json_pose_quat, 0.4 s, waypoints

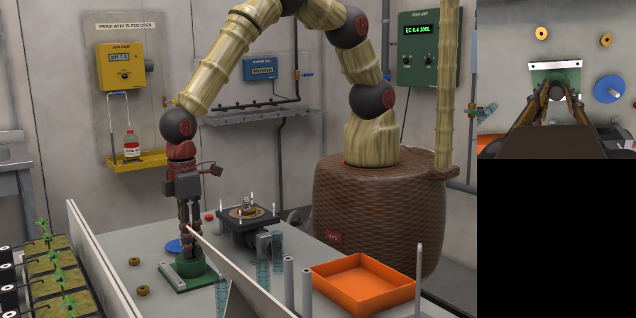R 655 -35 76, -1 0 -100, -21 -98 0, 32. Camera 1183 867 513, -59 -78 -23, -79 61 -5
{"arm": {"position": [0.655, -0.035, 0.076], "rotation": [0.000, -0.995, 0.103, 0.006], "gripper": 0.032}}

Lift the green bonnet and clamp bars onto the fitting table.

{"arm": {"position": [0.655, -0.035, 0.074], "gripper": 0.052}}
